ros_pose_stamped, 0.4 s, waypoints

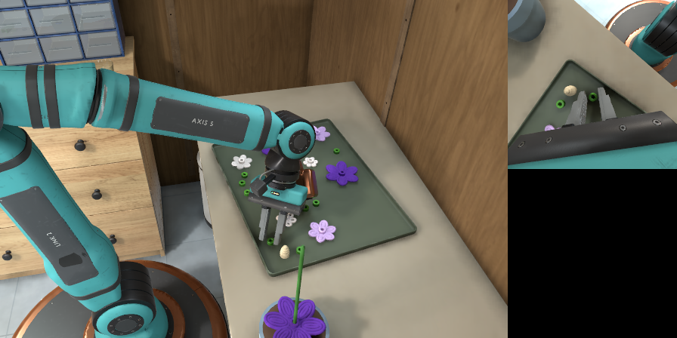R 392 -101 28, -29 -31 -91, -71 70 -1, 22. Camera 129 -660 785, 28 68 -67, 93 -38 -1
pose: {position: {x: 0.3916, y: -0.1009, z: 0.0282}, orientation: {x: 0.375, y: -0.901, z: 0.088, w: 0.198}}
gripper: {position: 0.0218}

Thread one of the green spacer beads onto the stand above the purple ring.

pose: {position: {x: 0.3915, y: -0.1011, z: 0.0209}, orientation: {x: 0.375, y: -0.902, z: 0.088, w: 0.197}}
